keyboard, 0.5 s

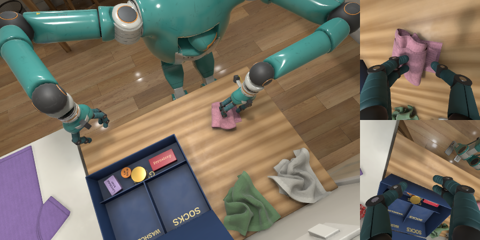R -347 662 246, 0 100 1, 58 -1 82, 53, tips 0 -35 145, 12 34 147, -12 34 147. L 129 808 366, -27 96 -7, 93 28 23, 45, tips 0 31 146, 12 -31 146, -12 -31 146. Base. Camera 852, -9 92 38, 100 9 0

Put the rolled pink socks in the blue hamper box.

R> d73 r8 w35 e7 z5 thumb 0 -1 0 index 0 1 0 middle 0 1 0 L> d9 r41 s4 k1 e1 l9 z15 thumb 0 3 0 index 0 -3 1 middle 0 -4 0
